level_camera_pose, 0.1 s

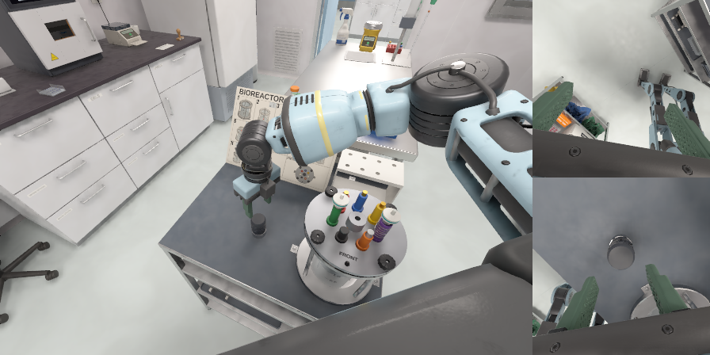R -20 476 354, 0 100 0, 71 0 70, 58. L -457 233 29, 0 100 0, 96 0 27, 110. Base. Head -16 46. Camera 619, 0 72 69, 100 0 0
R495619339500600500571500570058 L386558257500600500596500527110 B500500500 E500500

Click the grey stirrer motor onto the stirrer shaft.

R494626339500600500572500570058 E499500
